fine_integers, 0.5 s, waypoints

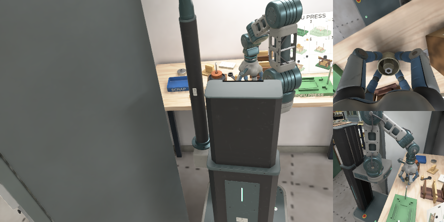R 365 -13 26, 0 0 -100, 91 41 0, 51, tips 0 -35 157, 35 0 157, 0 35 157, -35 0 157. Base. Camera -867 -30 891, 73 29 -62, 24 -96 -17
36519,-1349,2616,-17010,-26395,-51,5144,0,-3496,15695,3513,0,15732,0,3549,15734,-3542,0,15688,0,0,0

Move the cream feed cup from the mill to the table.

36516,-1355,4198,-16999,-26402,-56,6344,0,-4120,15716,4126,0,15744,0,4170,15747,-4173,0,15704,5,0,-4
